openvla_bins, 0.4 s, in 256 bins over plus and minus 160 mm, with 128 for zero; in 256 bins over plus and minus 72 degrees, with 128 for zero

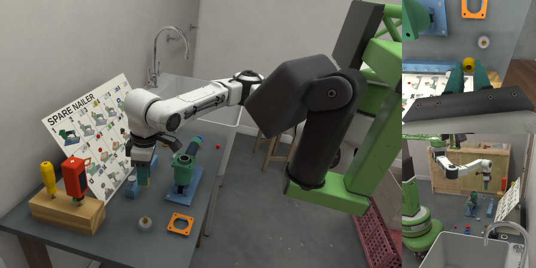R -163 123 733, -11 84 52, -2 53 -85, 25. Base. Camera 657, 11 -85 -52

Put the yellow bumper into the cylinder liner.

180 81 149 128 128 128 38 128 128 128
